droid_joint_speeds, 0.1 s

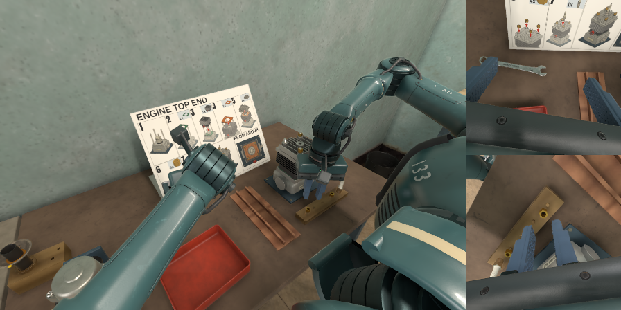R joints 102 18 -99 121 -83 81 -41, 307 -13 89, 0 -1 -100, 61 79 0, 23. L joints 113 82 -103 139 -115 64 54, 433 267 183, 69 -13 -71, -18 -98 1, 110. Torso joints 362. Base. Camera 70 389 525, 69 -43 -58, -54 -84 -2

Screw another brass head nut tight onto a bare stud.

[-0.08, -0.01, -0.08, 0.00, -0.12, -0.06, 0.02, 0.79, 0.00, 0.00, 0.00, 0.00, 0.00, 0.00, 0.00, 0.00, 0.000, 0.000, 0.000, 0.00]
